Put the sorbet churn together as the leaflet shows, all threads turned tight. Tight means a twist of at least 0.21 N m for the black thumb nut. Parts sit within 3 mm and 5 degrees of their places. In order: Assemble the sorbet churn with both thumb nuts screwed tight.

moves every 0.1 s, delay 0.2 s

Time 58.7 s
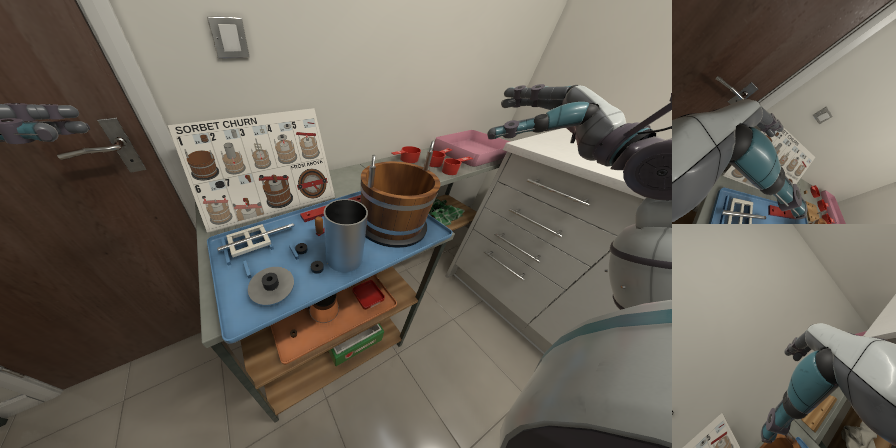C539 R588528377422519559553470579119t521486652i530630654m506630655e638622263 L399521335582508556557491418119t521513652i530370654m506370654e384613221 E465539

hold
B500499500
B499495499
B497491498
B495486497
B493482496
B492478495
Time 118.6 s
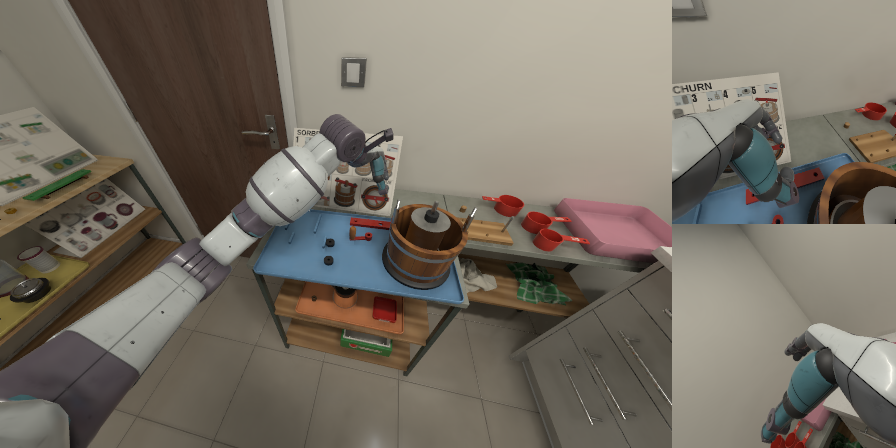C542 R668528283486518597594470519119t521486652i530630654m506630655e624628177 L539599402548587491483499401031t524477634i524406639m509446593e422602322 E510543

L496553504501500498500t500501500i500501499m500500501e494520483
L497547504t500500501i500501499m499500500e495516485
L498536503500500499500t500494499i501507496m500500498e497512489
L499523501500500499500t501488497i502512495m500501496
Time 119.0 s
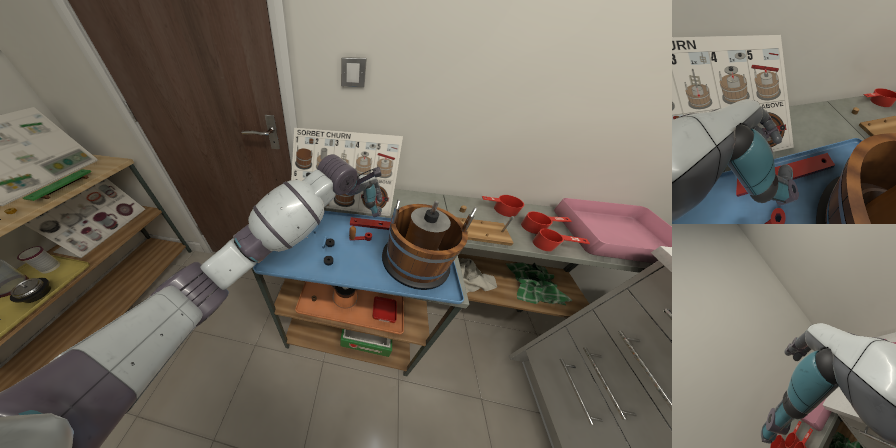C542 R668527283486518597594470519119t521486652i530630654m506630655e624628177 L538622404551586491482500402027t524474633i524409637m509446592e420613314 E510543

L499511500t500501500i500499500m500500501
hold
L500500500
hold
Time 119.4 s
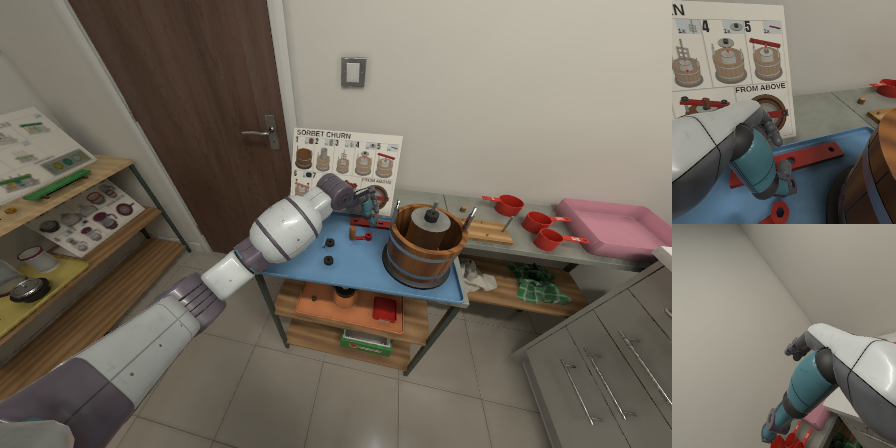C542 R668527283486518597594470519119t521486652i530630654m506630655e624628177 L537633405552585491482500402016t525467632i526416633m509446590e419616310 E510543

hold
hold
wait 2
L506509499500500501500
L512517498500499502500
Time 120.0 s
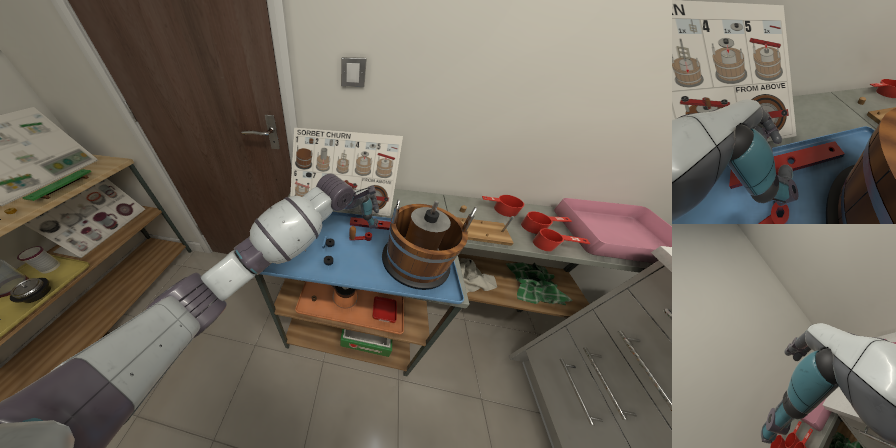C542 R668527283486518597594470519119t521486652i530630654m506630655e624628177 L537633405552585491482500402026t524474633i525410635m508446593e419616311 E510543

L513519498
L510514498501500501500
L505509496
L501505494
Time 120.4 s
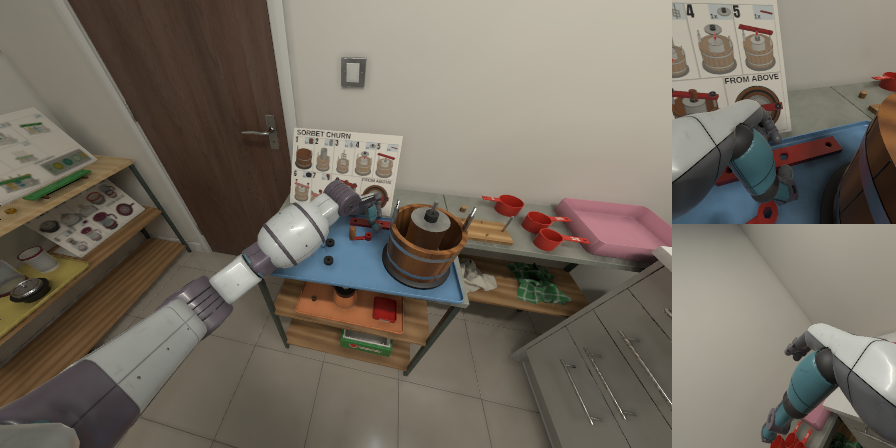C542 R668528283486518597594470519119t521486652i530630654m506630655e624628177 L541640405550586491483500401027t524474633i525410635m508446593e422618310 E510543

L498503491
L498501489
L498500488
L499501490
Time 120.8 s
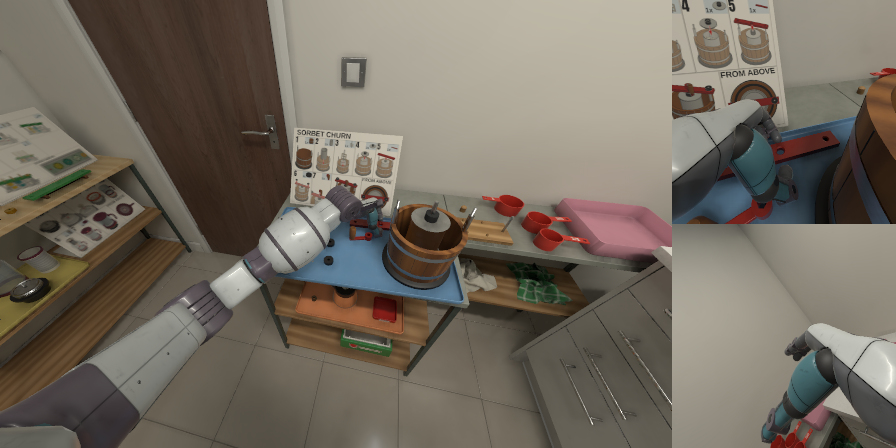C542 R668527283486518597594470519119t521486652i530630654m506630655e624628177 L542642402550586492483501401027t524474633i525408635m508446593e423620308 E510543

L500501496
L500501502i500502499
L501500503
L501500502
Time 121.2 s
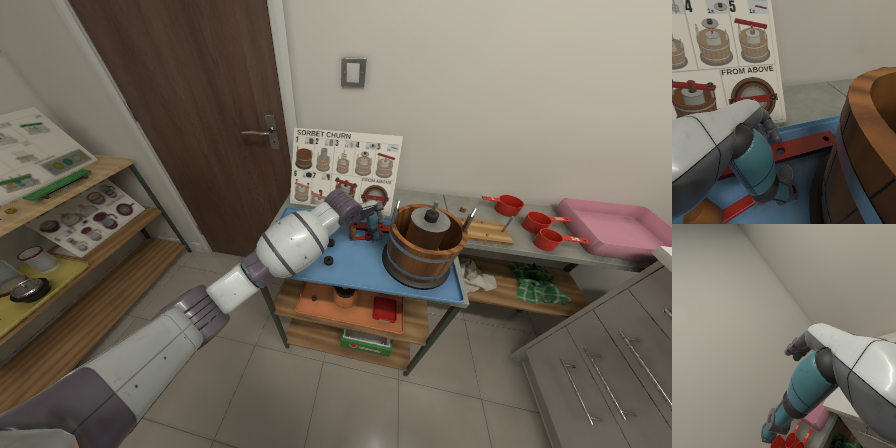C542 R668527283486518597594470519119t521486652i530630654m506630655e624628177 L541642399550586492483501401027t524474633i525409635m508446593e421622306 E510543

hold
Li500500501
hold
hold
hold
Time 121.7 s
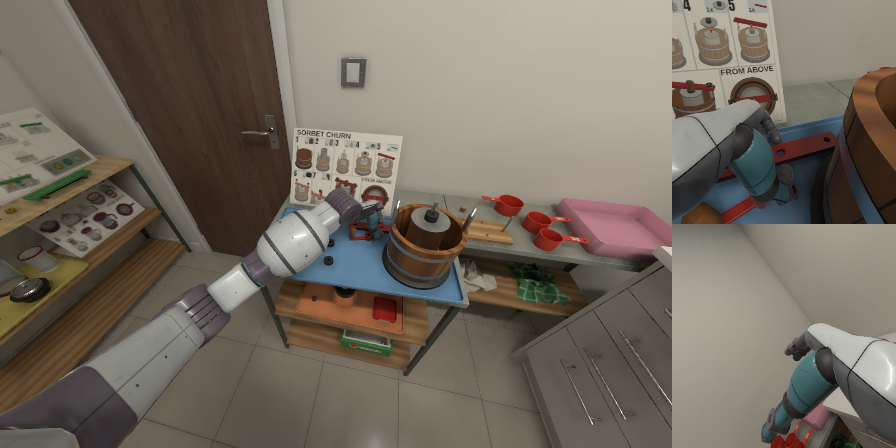C542 R668527283486518597594470519119t521486652i530630654m506630655e624628177 L542642400550586492483501401026t524474633i525410636m508446593e421621307 E510543

hold
L499500501
L499501502500499500500
L499502502
L500503501500499500500
L500504501
L500504500
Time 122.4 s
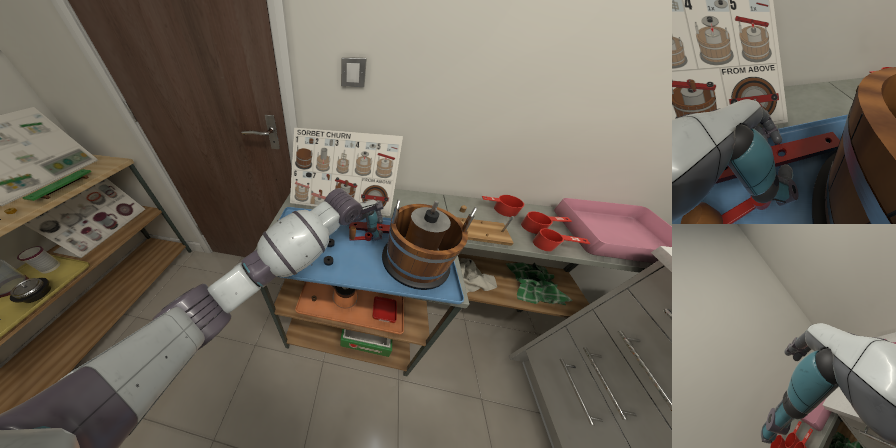C542 R668527283486518597594470519119t521486652i530630654m506630655e624628177 L541643400550586492484500401026t524474633i525410636m508446593e422621307 E510543

L500500500i500499500
hold
hold
hold
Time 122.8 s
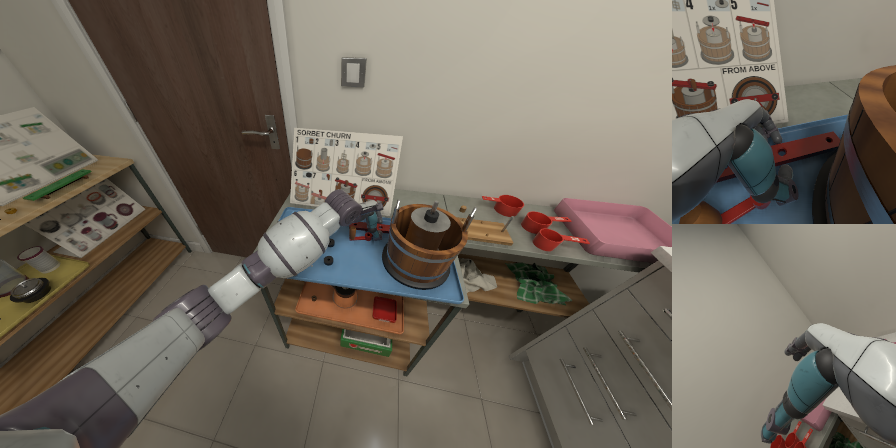C542 R668527283486518597594470519119t521486652i530630654m506630655e624628177 L541643400550586493485501401026t524474633i525410635m508446593e422622306 E510543

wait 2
L500500500t500498500i500502500
L500500498i500502499
L499500497t501494498i501506498m500500497
L499501497t501490497i502509497m500501496
Li501509498m500500496
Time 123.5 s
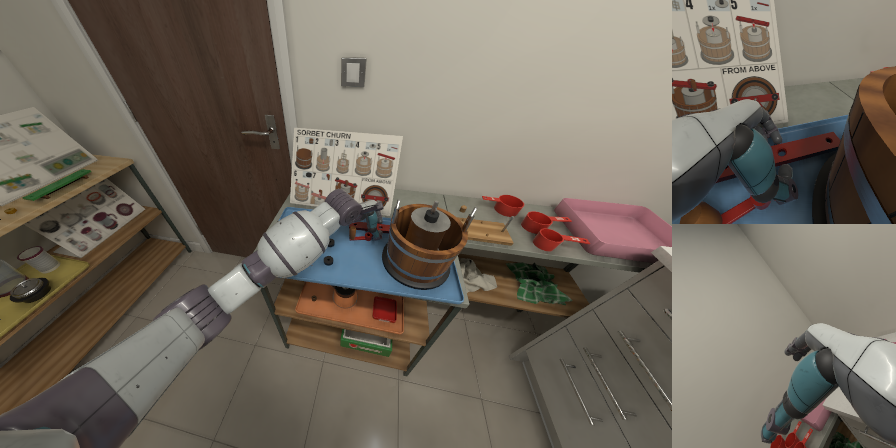C542 R668527283486518597594470519119t521486652i530630654m506630655e624628177 L541643400550586493484501401025t524473633i525411635m508446593e422622306 E510543

L500502499t499503502i499497502m500500503
L501503500
L501505500t499506502i499494502m500500503
L500505501t500502500i500498500
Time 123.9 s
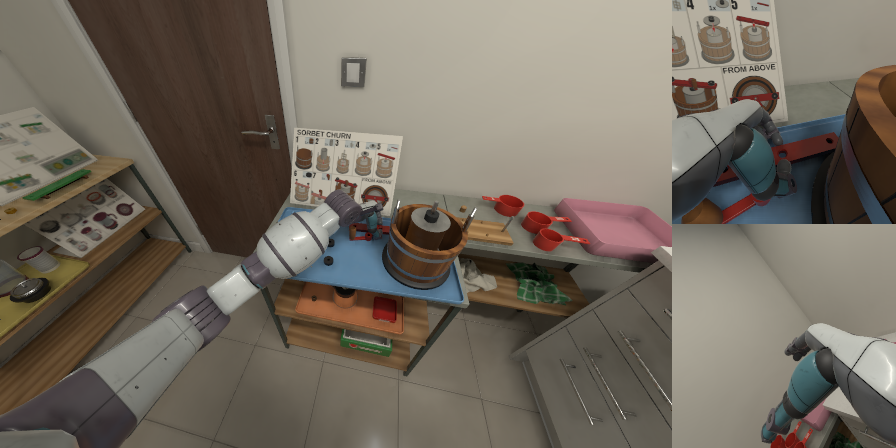C542 R668527283486518597594470519119t521486652i530630654m506630655e624628177 L541643399550586493484501401015t525467632i526416634m508446590e421622306 E510543

L500500500
Li500501500
Li500501500
hold
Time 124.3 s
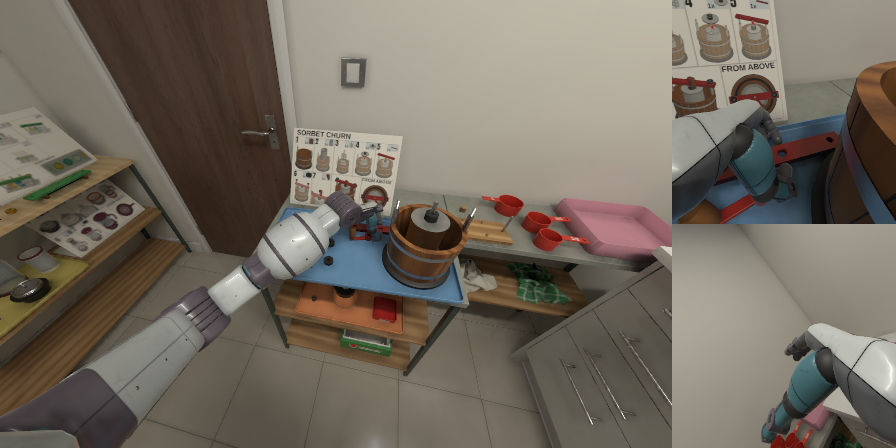C542 R668527283486518597594470519119t521486652i530630654m506630655e624628177 L541644400550586493484501401023t524472633i525411635m508446592e422622306 E510543

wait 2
Lt500498500i500502500
Lt500495500i501505500
Li501505500
Li501505500
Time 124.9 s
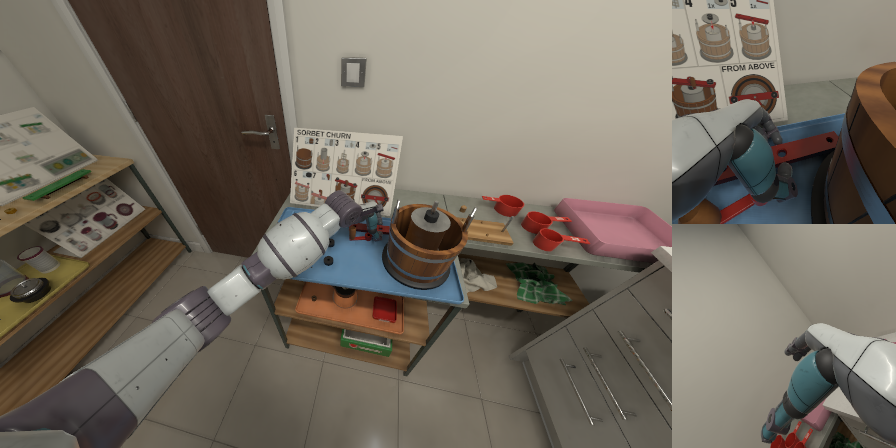C542 R668527283486518597594470519119t521486652i530630654m506630655e624628177 L541644399550586493484501401021t524471633i525413635m508446593e422622306 E510543

Lt500502500i500501500
Lt501497498i501506497m500500498
Lt501491496i502511495m500501496
L500500500t501486495i502514494
Lm500500496
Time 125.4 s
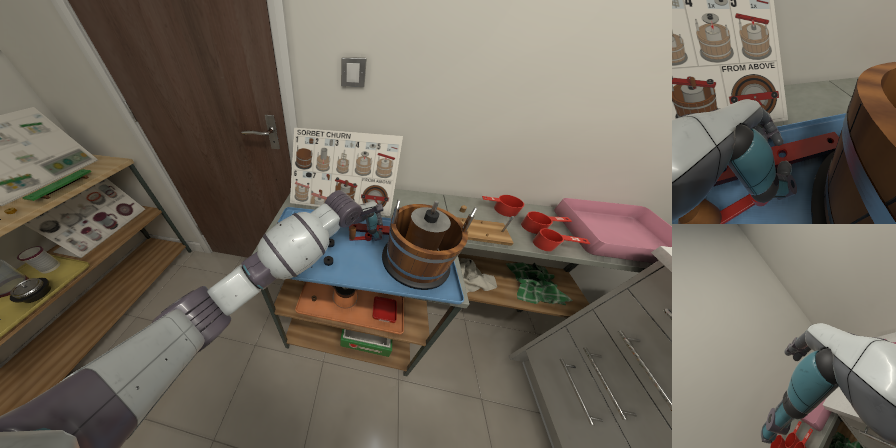C542 R668527283486518597594470519119t521486652i530630654m506630655e624628177 L541644399550586493484500401016t525468633i526417635m508446591e422622306 E510543

Lt501486495i502515494m500500496
Lm500500496
Lt501486495m500500496
Lm500500496
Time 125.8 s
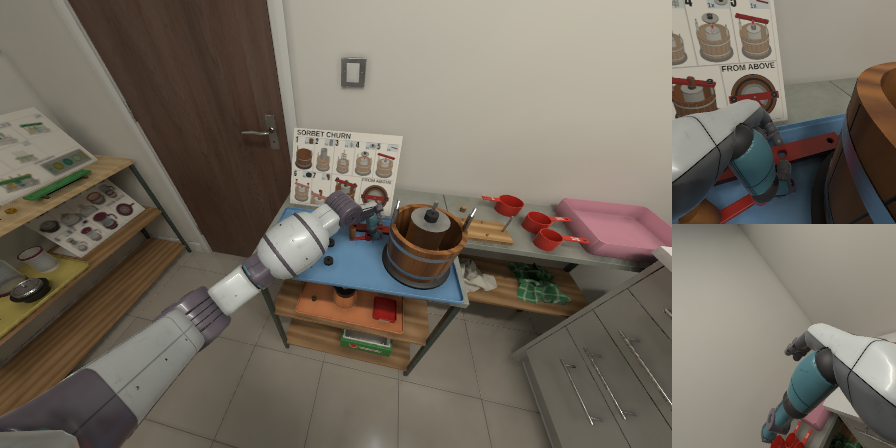C542 R668527283486518597594470519119t521486652i530630654m506630655e624628177 L541644399550586492484500401014t524467633i526418635m508446586e422622306 E510543

L500499501
L500495502m501499497
L500489503
L500483504
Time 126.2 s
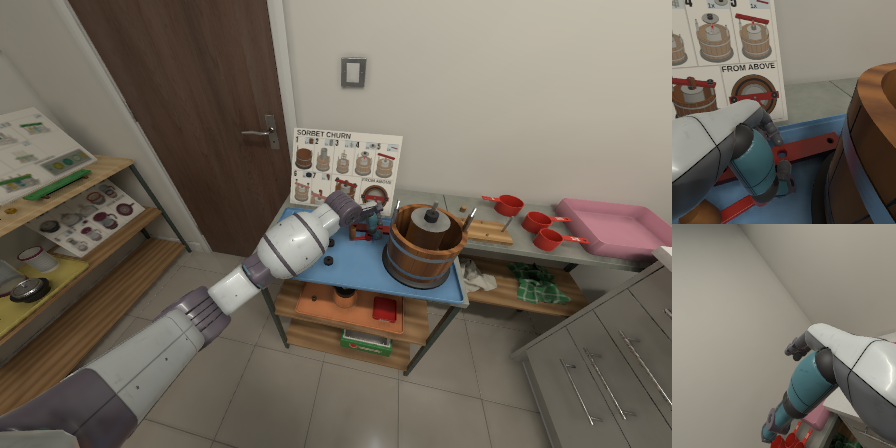C542 R668527283486518597594470519119t521486652i530630654m506630655e624628177 L541643400550586492484500401014t524467633i526418635m508446582e422622306 E510543

L501482504m500499498
L500488502
hold
hold
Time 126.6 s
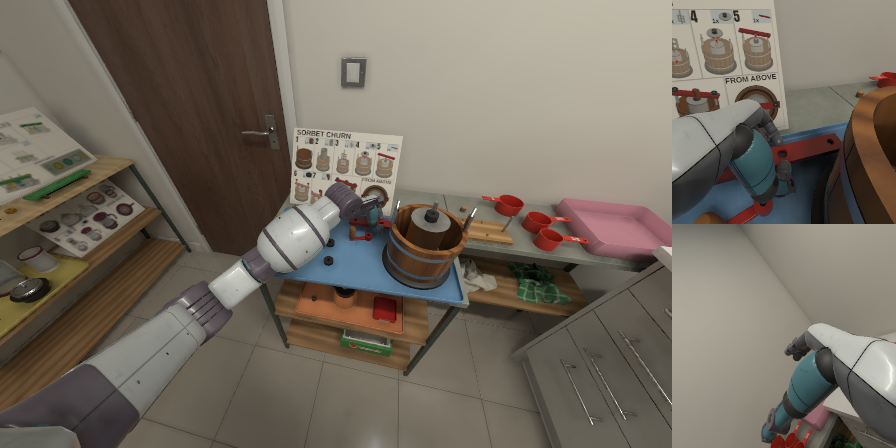C542 R668527283486518597594470519119t521486652i530630654m506630655e624628177 L541637401550586493484501401015t524467633i526418635m509445579e422620308 E510543

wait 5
L500499500
hold
hold
hold
hold
L501486501
L503471501
L507459501
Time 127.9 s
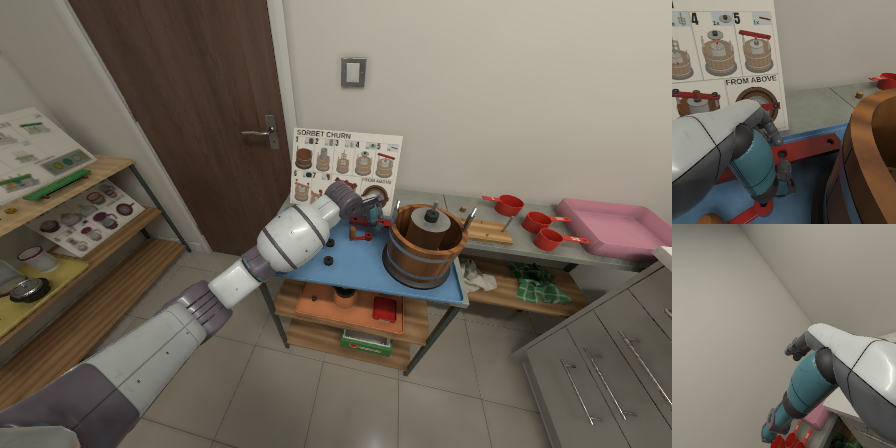C542 R668527283486518597594470519119t521486652i530630654m506630655e624628177 L541637401550586493484501401015t524467633i526418635m509445578e422620308 E510543

L510454501499500500500e509481519
L513449502e512477522
L515447503e516476522
L517447503499501500500e519476521
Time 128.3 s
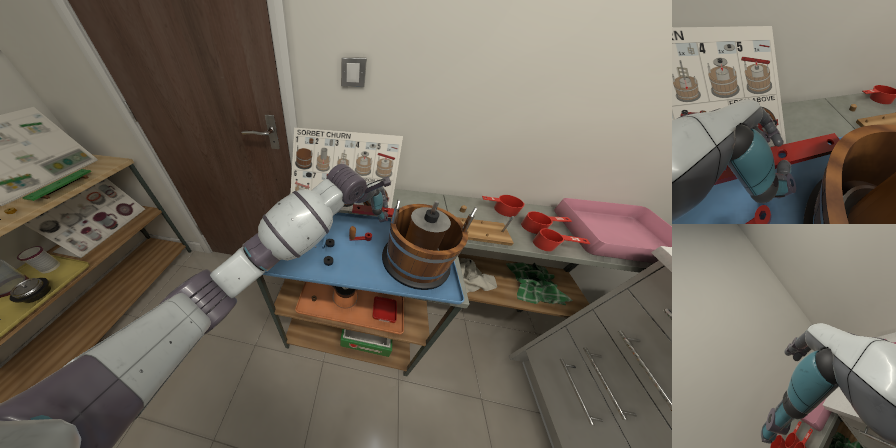C542 R668527283486518597594470519119t521486652i530630654m506630655e624628177 L544621402551586492485500401015t524467633i526418635m509445578e425615314 E510543

L516447503e520474521
L517448498e519475519
L517450491e518477516
L517459477499500499500e514485510
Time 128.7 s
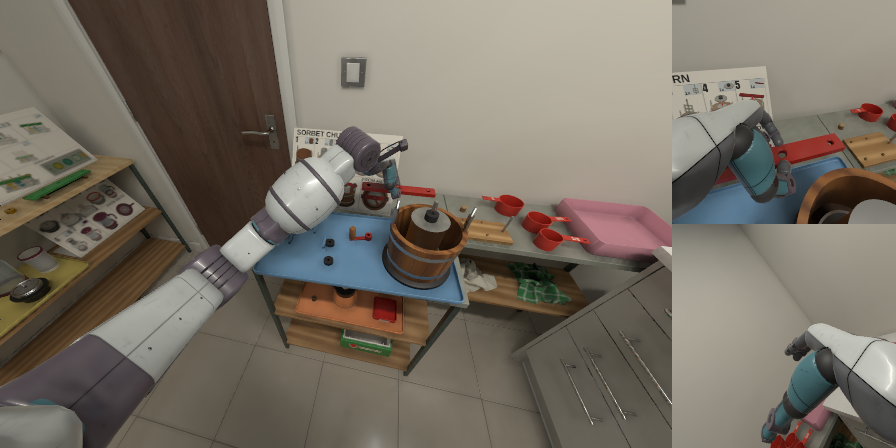C542 R668527283486518597594470519119t521486652i530630654m506630655e624628177 L551599403551586491484499401015t524467633i526418635m509445578e433604323 E510543

L516469463
L515484452
L513493448500501500500
L511499449499501500500
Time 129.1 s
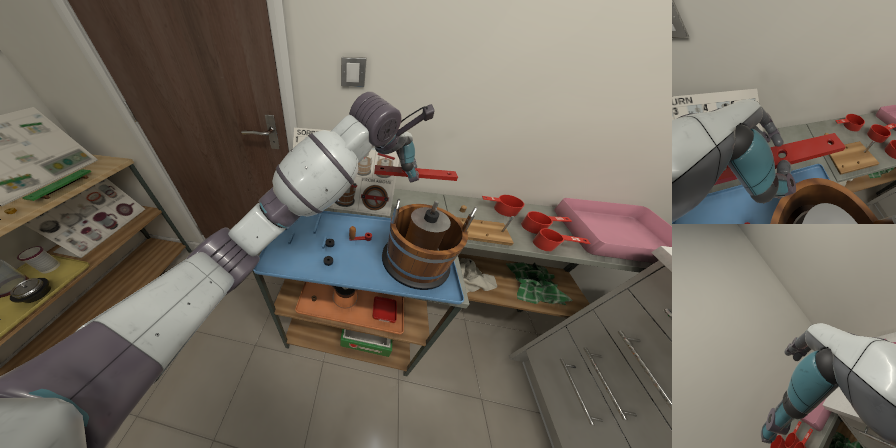C542 R668527283486518597594470519119t521486652i530630654m506630655e624628177 L558581393551585490484498401015t524467633i526418635m509445578e439598327 E510543

L509500453e503509494
L507501462e503506496
L505500474e503504497
L503501487e502503499
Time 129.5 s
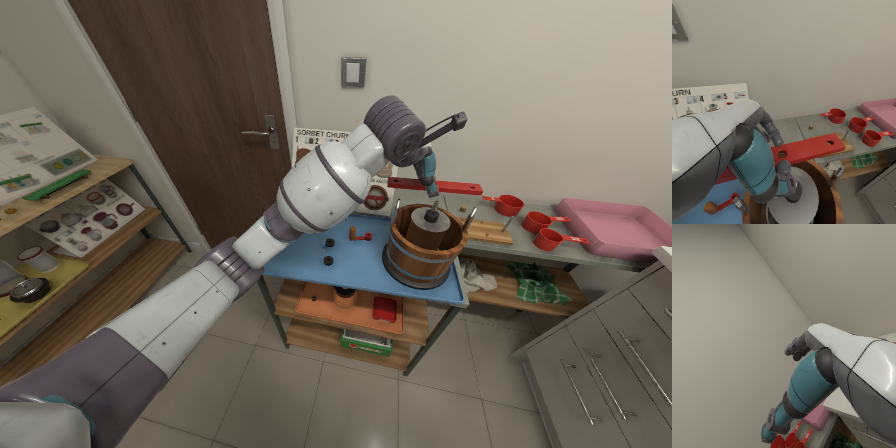C542 R668527283486518597594470519119t521486652i530630654m506630655e624628177 L563579372552585490484499401015t524467633i526418635m509445578e441602325 E510543

hold
hold
hold
hold
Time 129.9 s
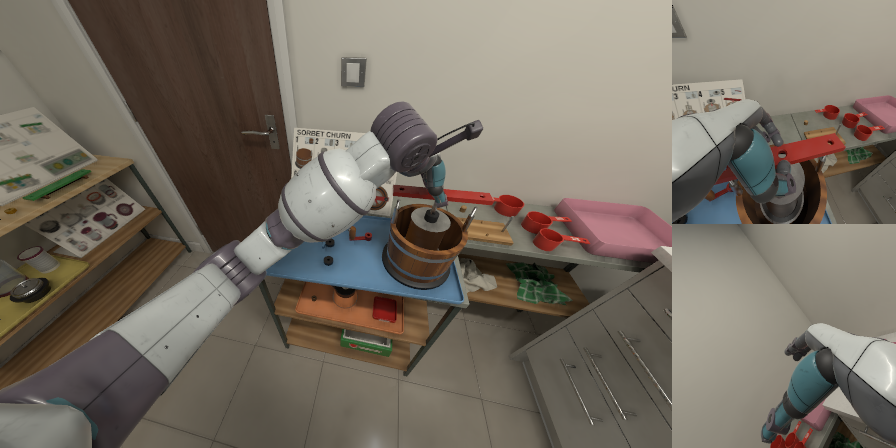C542 R668527283486518597594470519119t521486652i530630654m506630655e624628177 L564579365551585490484498401015t524467633i526418635m509445578e442604324 E510543

hold
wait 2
L499502499
L499504499
L499504499
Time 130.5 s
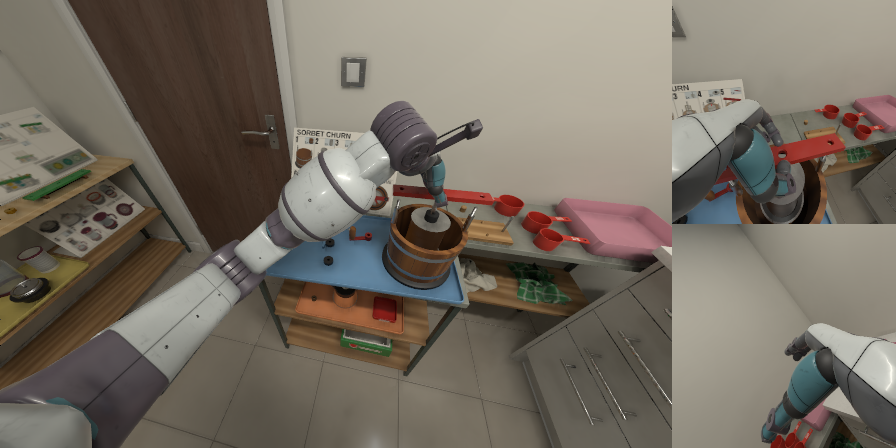C542 R668527283486518597594470519119t521486652i530630654m506630655e624628177 L564579365551585490483498401015t524467633i526418635m509445578e442604324 E510543

L499504499
L499504499
L499504500
L500504500
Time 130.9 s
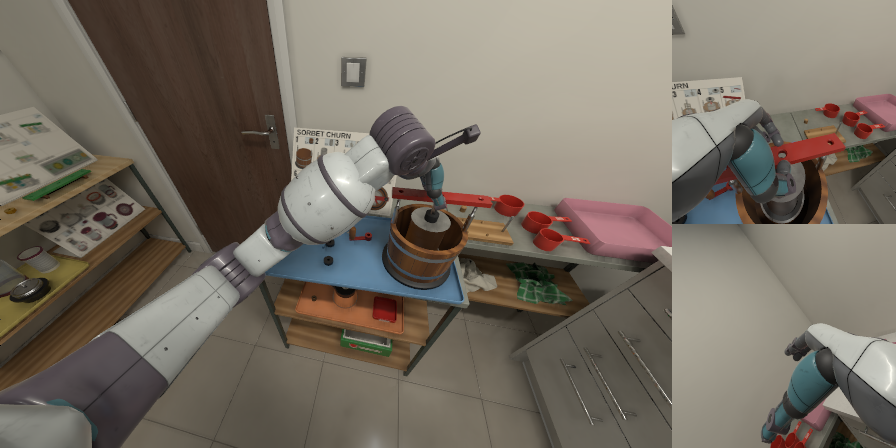C542 R668527283486518597594470519119t521486652i530630654m506630655e624628177 L564581364551585489483498401015t524467633i526418635m509445578e441605323 E510543

L500505500
L500505500
L499505500
L499504500
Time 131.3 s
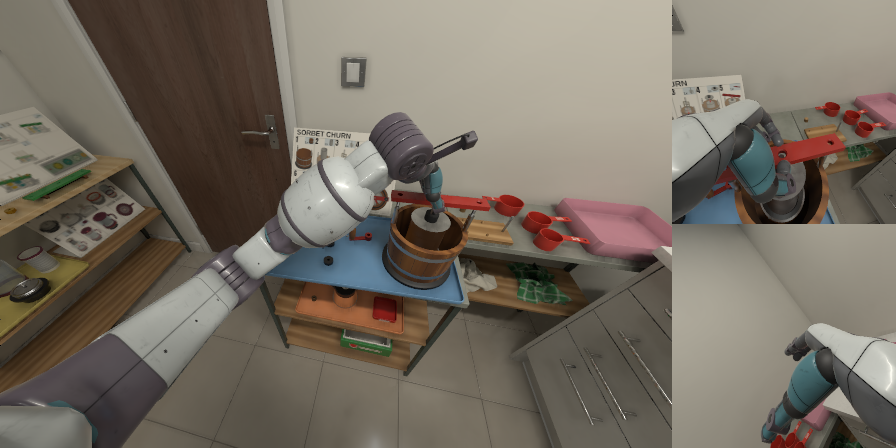C542 R668527283486518597594470519119t521486652i530630654m506630655e624628177 L564584364551585489483498401015t524467633i526418635m509445578e440606322 E510543

L500504500
L500505500
L500505499
L500504499
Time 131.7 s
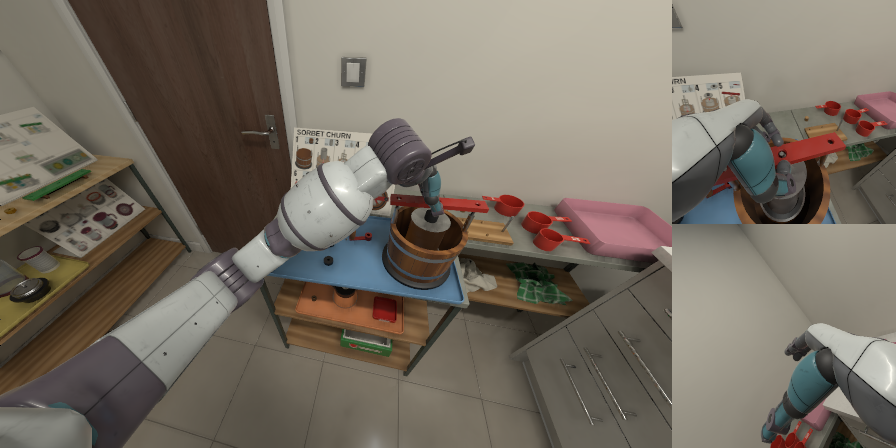C542 R668527283486518597594470519119t521486652i530630654m506630655e624628177 L564586364551585490483498401015t524467633i526418635m509445578e440607321 E510543

L500504500
L500505500
L500505500
L500504500
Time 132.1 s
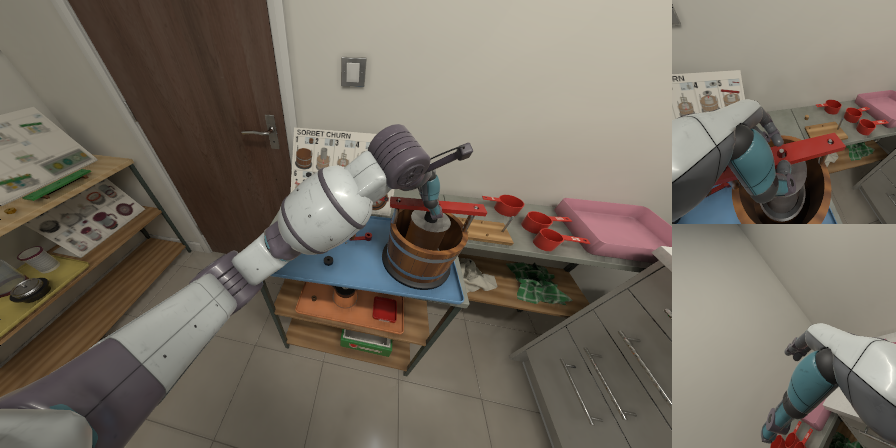C542 R668527283486518597594470519119t521486652i530630654m506630655e624628177 L564588364551585490483498401015t524467633i526418635m509445578e439609320 E510543

L500504500
L500505500t503485494
L500505500
hold
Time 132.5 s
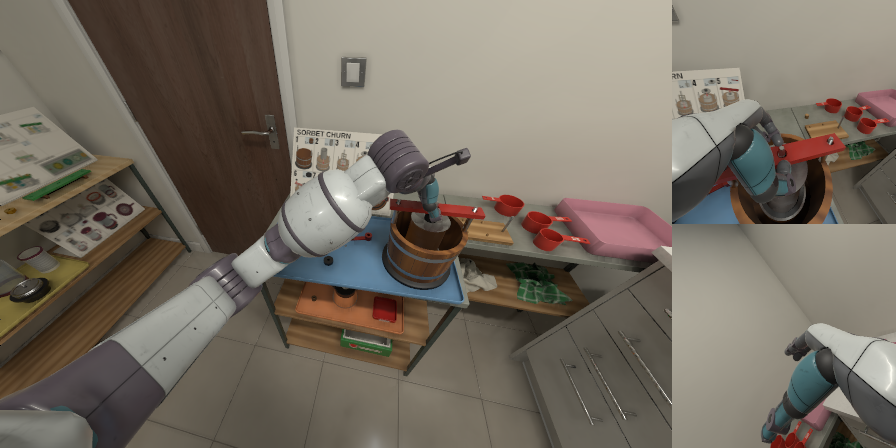C542 R668527283486518597594470519119t521486652i530630654m506630655e624628177 L564590364551585489483498401015t524467633i526418635m509445578e439610319 E510543

hold
hold
L500500500
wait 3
L500499500
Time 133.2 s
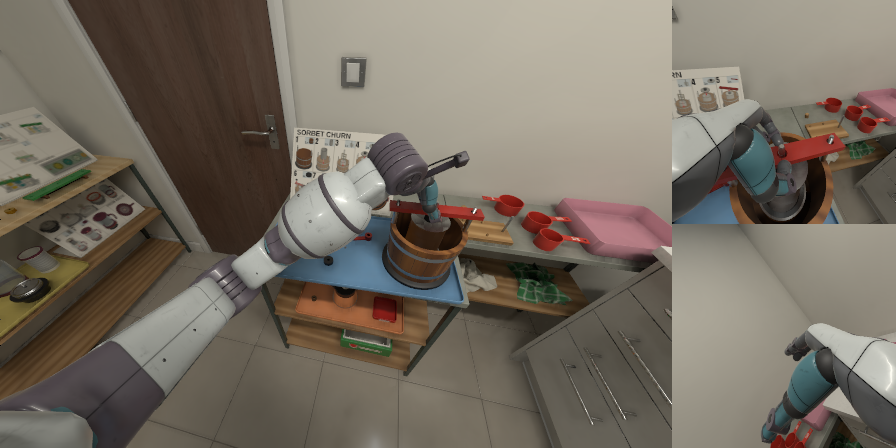C542 R668527283486518597594470519119t521486652i530630654m506630655e624628177 L564591364551585489483498401015t525467633i526418635m509445578e439610319 E510543

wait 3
L500500500t501490496i502510496
Lt500497499i500503499
Lt500501500i500499500
hold
Lt500501500
Lt500501500i500499500
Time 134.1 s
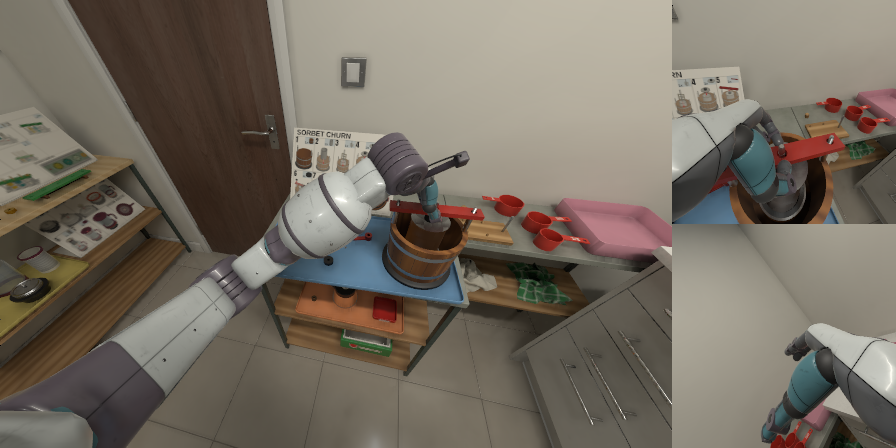C542 R668527283486518597594470519119t521486652i530630654m506630655e624628177 L564591364551585490483498401016t524467633i526417636m509445578e439610319 E510543

Lt500504501i499497500
Lt500507500i499493500m500501505
Lm500502509
Lt500502499i500497499m500502509
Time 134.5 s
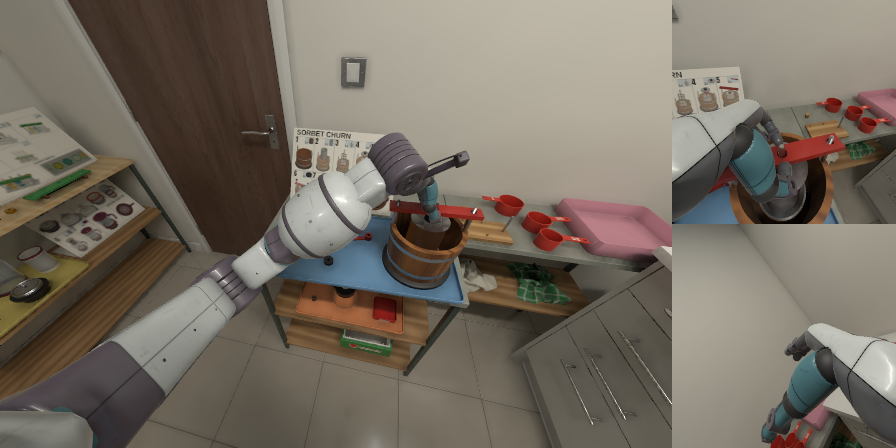C542 R668527283486518597594470519119t521486652i530630654m506630655e624628177 L564591364551585490483498401021t524471634i525414636m509445578e439610319 E510543

Lt500499500m499500508
Li500501500m499499506
Lt500499500
hold
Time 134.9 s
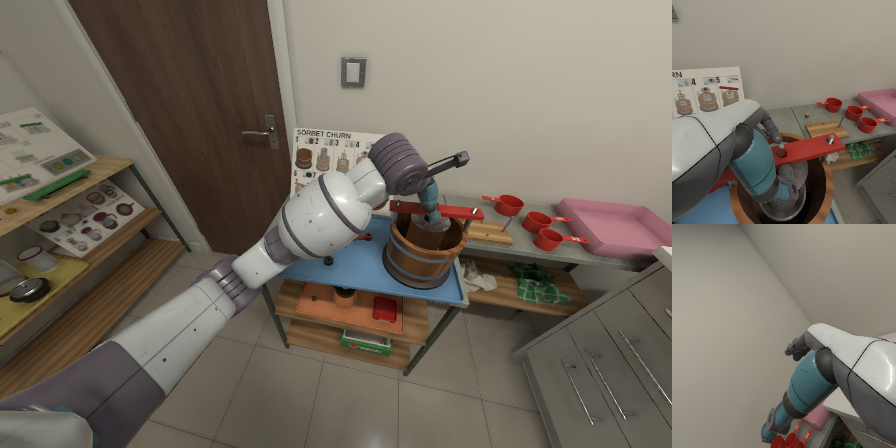C542 R668527283486518597594470519119t521486652i530630654m506630655e624628177 L564591364551585490483498401026t524474633i525410635m509447590e439610319 E510543

Lm500500501
L500499500
L500494500m500500501
L500488499
L500482499
L500479500
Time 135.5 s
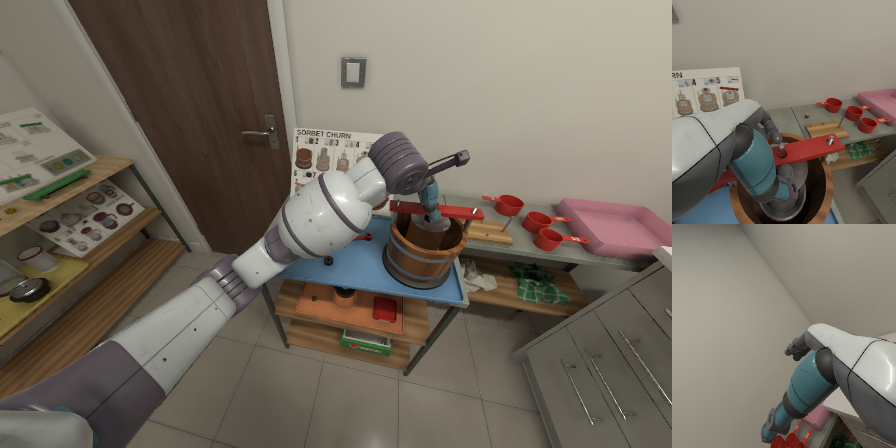C542 R668527283486518597594470519119t521486652i530630654m506630655e624628177 L564590364551585490483498401025t524473633i525411635m508446593e439610319 E510543

L500481500
L501486500
L500493500
hold
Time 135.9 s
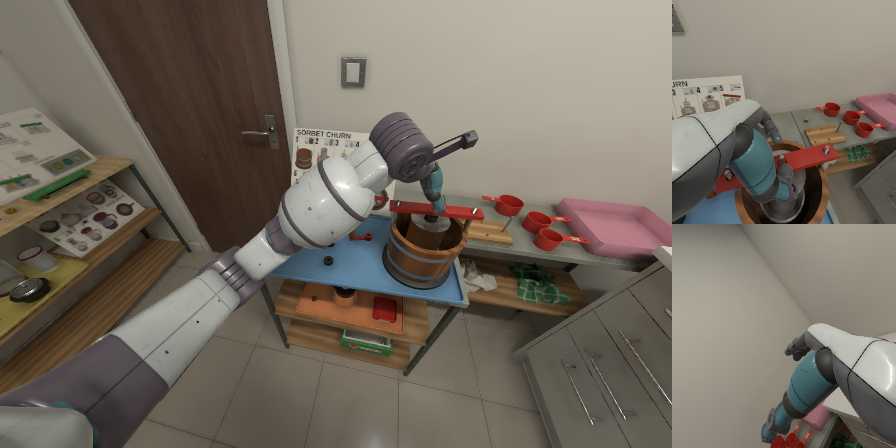C542 R668527283486518597594470519119t521486652i530630654m506630655e624628177 L564582364551585490483498401025t524473633i525411635m508446593e442606322 E510543

L500500500
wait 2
Lt501503505i499495507
Lt500514516i497482517
Lt500528519i497468517
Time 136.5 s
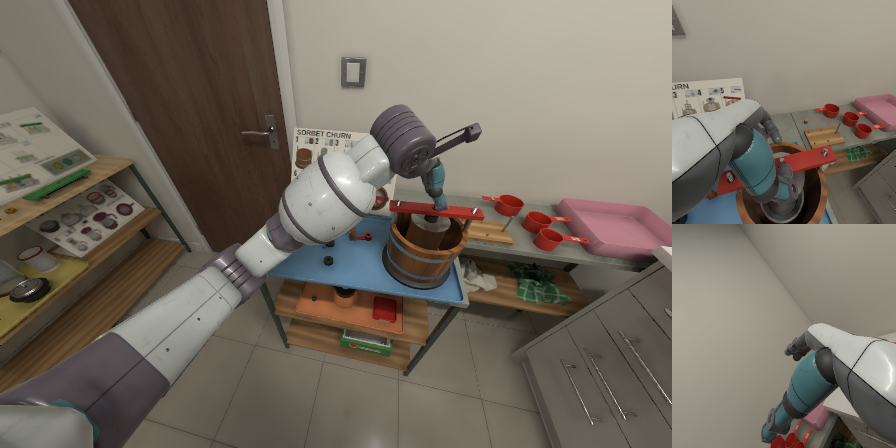C542 R668527283486518597594470519119t521486652i530630654m506630655e624628177 L564580364551585490483498401025t524473633i525411635m508446593e442605323 E510543

Lt499530513i499469508
Lt499524503i500484501
Lt497512499i500493499
Lt498507498
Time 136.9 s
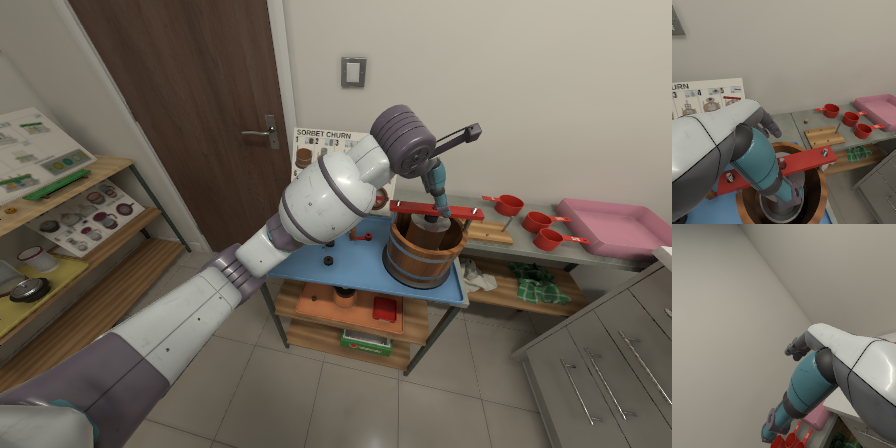C542 R668527283486518597594470519119t521486652i530630654m506630655e624628177 L564580364551585490483498401068t524500653i521377654m508446593e442605323 E510543

hold
hold
hold
hold
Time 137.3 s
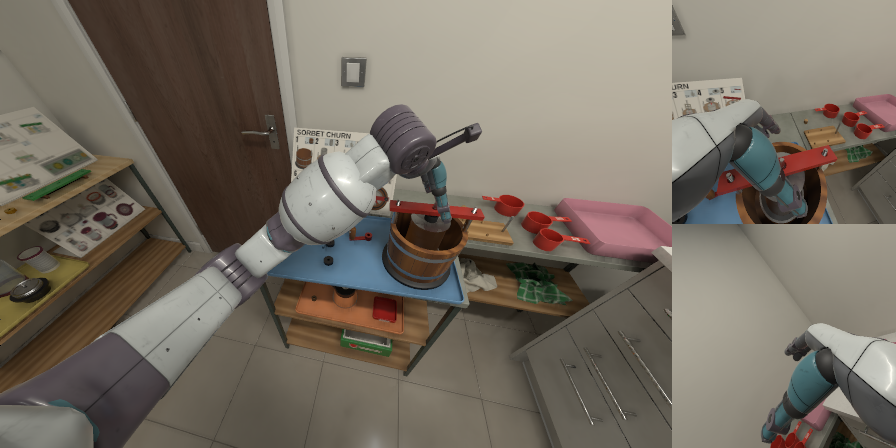C542 R668527283486518597594470519119t521486652i530630654m506630655e624628177 L564580364551585490483498401084t522513652i521372653m508446593e442605323 E510543

L494488500501502502500t499495501i500501500
L485478500501505505500t500490501i500504501
L470479500502508507500t500488501i500507501e478479512
L456489500502510507500t500488501i500506500e463484507
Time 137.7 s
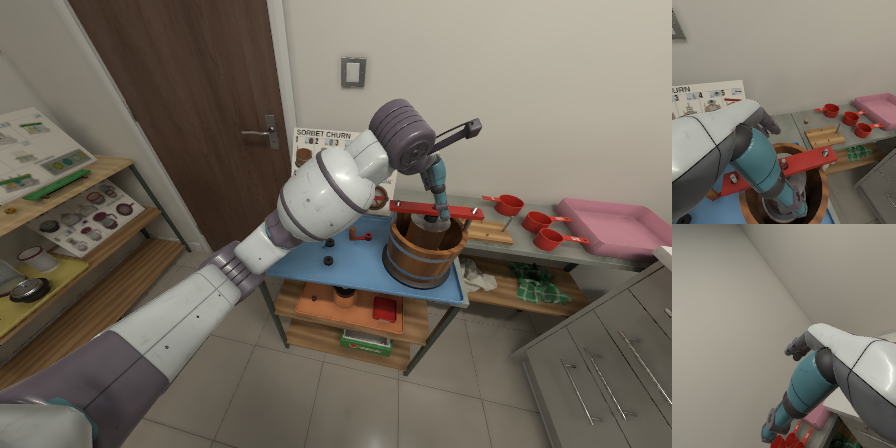C542 R668527283486518597594470519119t521486652i530630654m506630655e624628177 L562577364549586489481499402080t522511652i522375654m508446593e442604324 E510543

L447495501502510507500t500489501i500506499
L445498500502510508500t500489500i500503498
L446504500502511508500t500489500
L448511499502512508500t500490500i500503499
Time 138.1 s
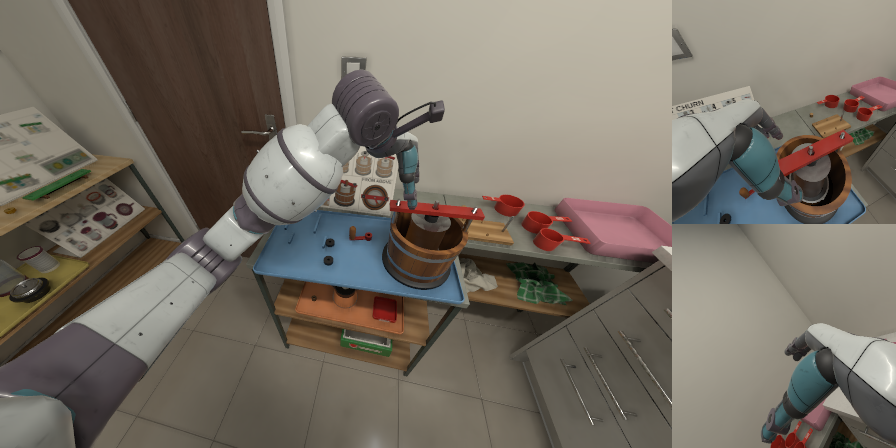C542 R668527283486518597594470519119t521486652i530630654m506630655e624628177 L543573364538592487468500405059t522496654i522388657m508446593e429597327 E510543

L452522499503512508500t500490500i500506500
L457532499504511508500t500490500i500509500
L465541500504511508500i500511500
L472546499504511508500t500499500i500511500
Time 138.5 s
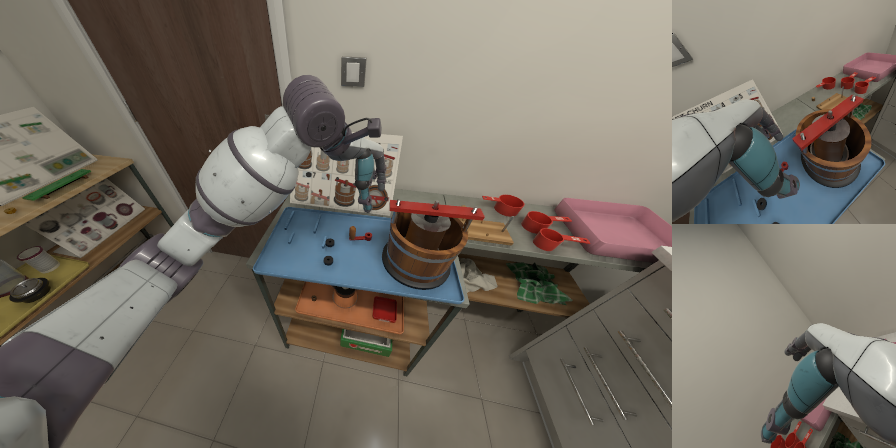C542 R668527283486518597594470519119t521486652i530630654m506630655e624627177 L521580363524596487452500412043t522483653i522393655m508446593e408596322 E510543

L476550499504510507500t500499500i500504500
L476550499504510506500t500499500i500504500
L476550499505510506500t500499500i500503500
L476549499505510506500t500491499i501512499m500500497
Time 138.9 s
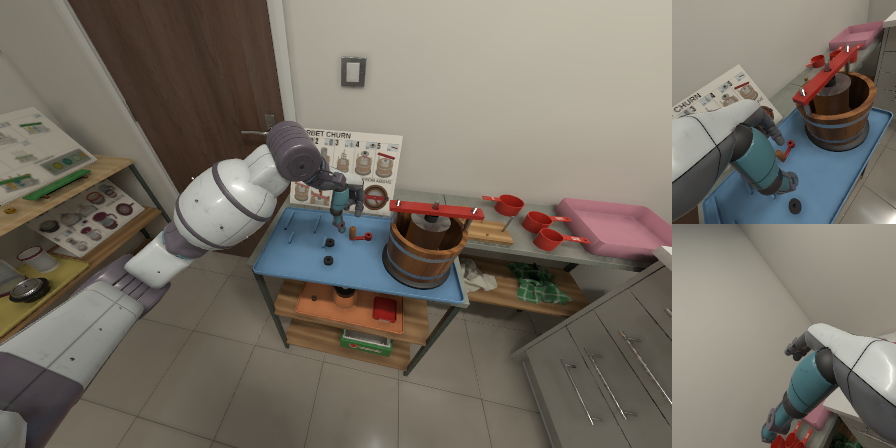C542 R668527283486518597594470519119t521486652i530630654m506630655e624627177 L508600363512599491439500421034t522479653i522403655m508446593e393601311 E510543

L478547498505509505500t500499500i500502500m500499500
L481542498505508504500m500500501e477502478
L486531499504506503500i499496500
L490519500502504502500
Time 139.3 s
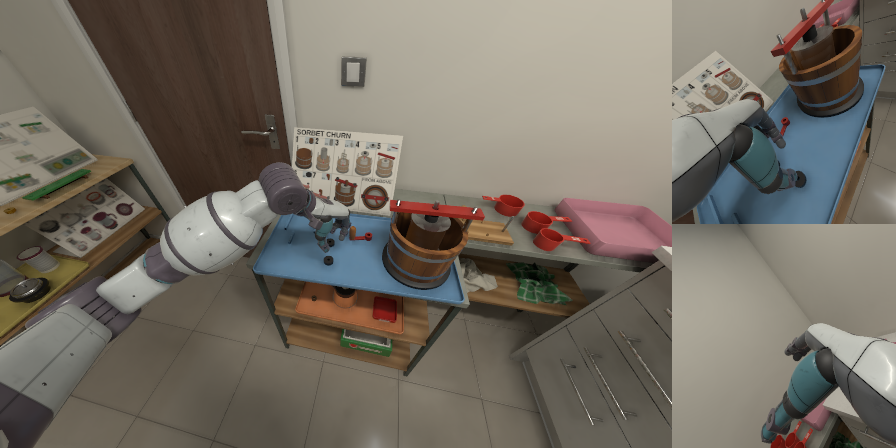C542 R668527283486518597594470519119t521486652i530630654m506630655e624627177 L498621363503600497428500431027t522475653i522409655m508446592e382605300 E510543

L495510499
hold
hold
hold
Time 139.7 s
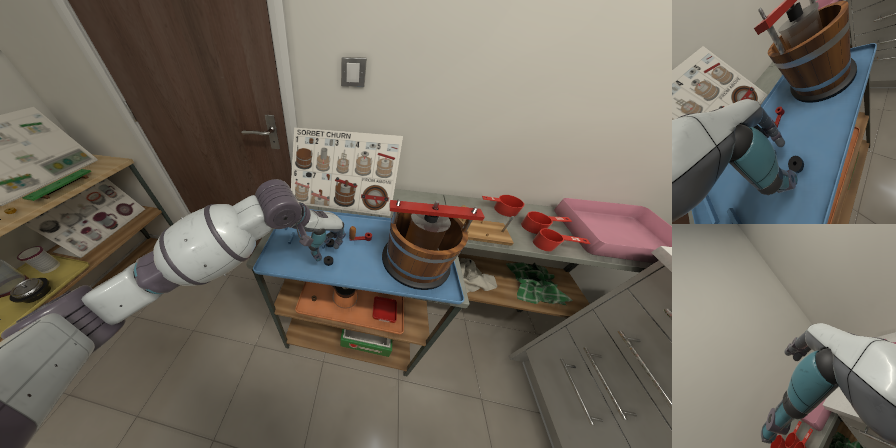C542 R668527283486518597594470519119t521486652i530630654m506630655e624628177 L494629363500600500425500434030t522477653i522407655m508446593e376605295 E510543

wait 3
L501508500
L501516501
L500519501
L499517501501500500500
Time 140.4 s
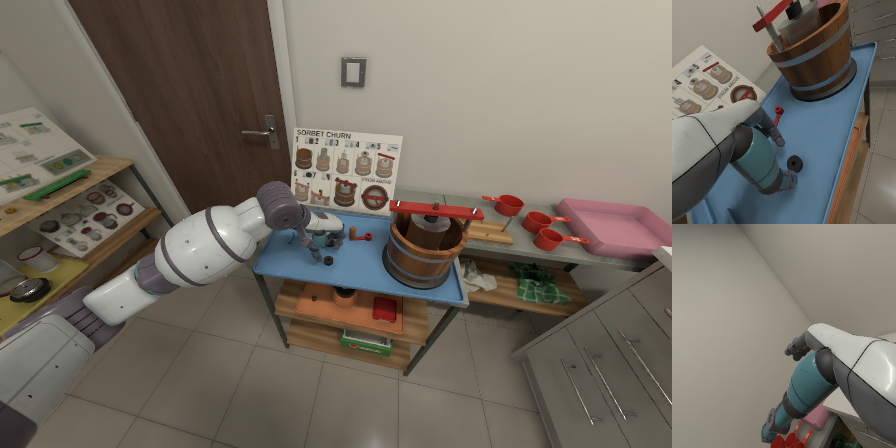C542 R668527283486518597594470519119t521486652i530630654m506630655e624628177 L494631363500600500425500434030t522477653i522407655m508446593e376606295 E510543

L499515500
L500511499
L500505500
hold
